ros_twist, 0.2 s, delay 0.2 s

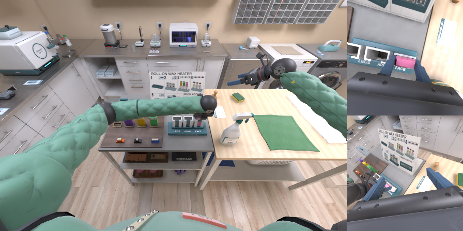R 783 -335 1262, 54 59 -60, 71 -71 -6, 110. L 706 -164 1038, 40 0 -91, 1 -100 1, 50. Base. Camera 144 -5 1672, 67 1 -74, 2 -100 0

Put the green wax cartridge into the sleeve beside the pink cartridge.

right_twist: {linear: {x: 0.000, y: 0.000, z: 0.000}, angular: {x: 0.00, y: 0.00, z: 0.00}}
right_gripper: {position: 0.110}
left_twist: {linear: {x: 0.002, y: 0.000, z: 0.024}, angular: {x: 0.00, y: 0.00, z: 0.00}}
left_gripper: {position: 0.065}
cmd_vel: {linear: {x: 0.000, y: 0.000}, angular: {z: 0.00}}
